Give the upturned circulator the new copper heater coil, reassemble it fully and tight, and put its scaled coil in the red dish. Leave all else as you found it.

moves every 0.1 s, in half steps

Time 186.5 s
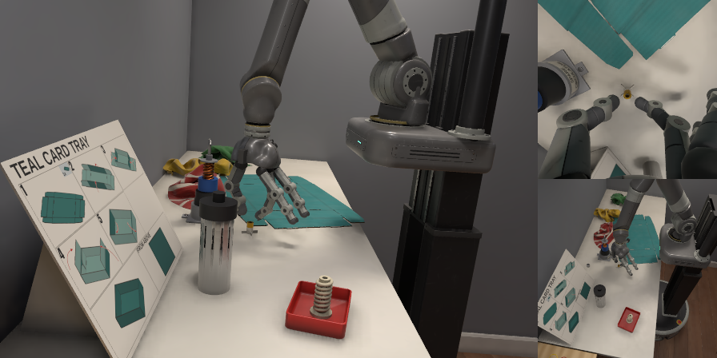C514 R494587523500600500587500451025t500475676i530624657m500523678r470625657e528425534

R500542500
R500532500
R500516500t500504500m500496500
R500506500t500505500
Rt500505500m500496500
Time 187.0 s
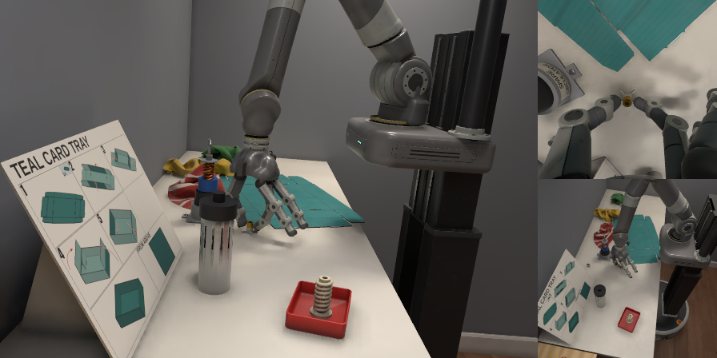C514 R494593523500600500587500451020t500477676i530624657m500521678r470625657e522430532

Rt500505500m500496500
Rt500505500m500496500
R501500502500502500500t500505500m500496500
Rt500501500m500499500
Rt500503499i500499501m500495498r500499501
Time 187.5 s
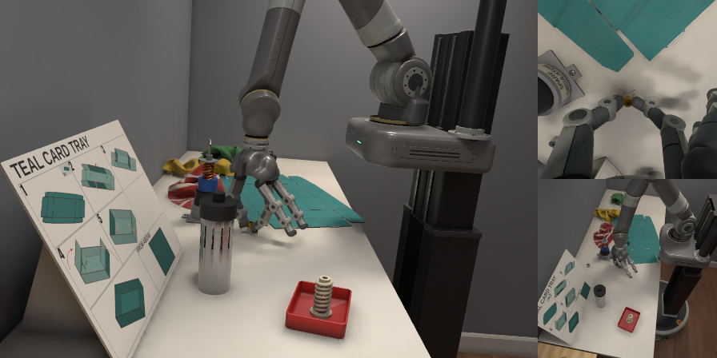C514 R494593523500600500587500451013t500482676i530624657m500518678r470625657e522430532

Rt500506497i500496503m500489496r500493506
Rt500509496i500493506m500485494
Ri500492506r500492506
R500498500t500509496i500492506r500492506
R500486500t500509497i500492506r500492506
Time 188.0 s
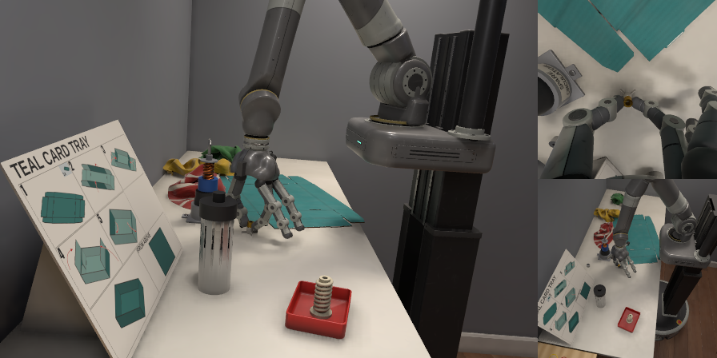C514 R494593523500600500587500451010t500483675i530615664m500516678r470615665e522430532

R500468500i500492505m500485494r500492505
R496442502i500492505r500492505
R494422505i500492505r500492505
R488410508i500494504r500492505e576452527
R486404512i500494504r500492505e581458527
